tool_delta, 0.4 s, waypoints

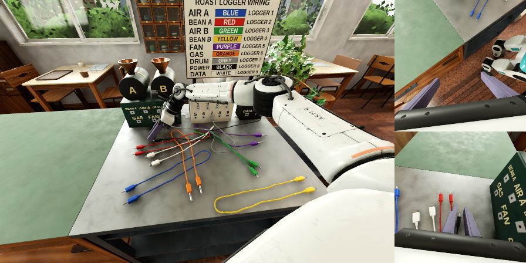R -210 425 475, -61 79 -7, -10 1 100, 20. L -468 282 -50, 10 97 24, 93 0 -36, 128. Base. Head -29 40. Camera 1303, 0 64 77, 100 0 0

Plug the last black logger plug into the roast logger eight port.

R485500514499501500500 L500500500 B500500500
